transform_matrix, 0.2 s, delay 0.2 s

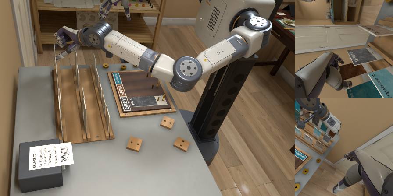R 520 -115 192, 0 0 -100, 100 0 0, 96, tips 15 -12 123, 21 106 124, 4 106 125, -13 107 122, -28 104 102. L 774 28 122, 77 -1 -64, 1 100 0, 42, tips 15 -7 124, 15 -86 125, 6 -44 74, -10 -40 66, -22 -38 59. Camera 799 936 731, -33 -67 -67, -94 29 17
right matrix: 0.000 1.000 0.000 0.520 1.000 0.000 0.000 -0.115 0.000 0.000 -1.000 0.192; gripper: 0.096; thumb: 0.015 -0.012 0.123; index: 0.021 0.106 0.124; middle: 0.004 0.106 0.125; ring: -0.013 0.107 0.122; little: -0.028 0.104 0.102
left matrix: -0.642 0.013 0.767 0.774 0.005 1.000 -0.012 0.028 -0.767 -0.004 -0.642 0.122; gripper: 0.042; thumb: 0.015 -0.007 0.124; index: 0.015 -0.086 0.125; middle: 0.006 -0.044 0.074; ring: -0.010 -0.040 0.066; little: -0.022 -0.038 0.059

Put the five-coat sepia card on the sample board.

left matrix: -0.640 0.012 0.768 0.778 0.005 1.000 -0.012 0.027 -0.768 -0.004 -0.640 0.119; gripper: 0.040; thumb: 0.015 -0.010 0.124; index: 0.015 -0.083 0.125; little: -0.021 -0.039 0.059
